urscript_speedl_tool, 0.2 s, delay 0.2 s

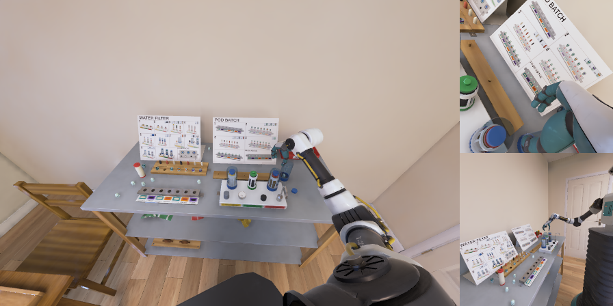R 247 531 573, 0 100 -1, -42 1 91, 48, tips 15 15 125, 24 78 125, 6 78 126, -10 41 65, -21 39 59. Base. Head -22 40. Camera 723, 0 64 76, 100 0 0

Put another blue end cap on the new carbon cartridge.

speedl(in_tool([-0.080, -0.192, 0.053, 0.01, -0.01, -0.63]), a=5)
rq_move(128)
set_thumb([0.000, 0.000, 0.000])
set_index([0.000, 0.000, 0.000])
set_middle([0.000, 0.000, 0.000])
set_ring([0.000, 0.000, 0.000])
set_little([0.000, 0.000, 0.000])
set_base([0.000, 0.000, 0.00])
set_head([0.00, 0.00])
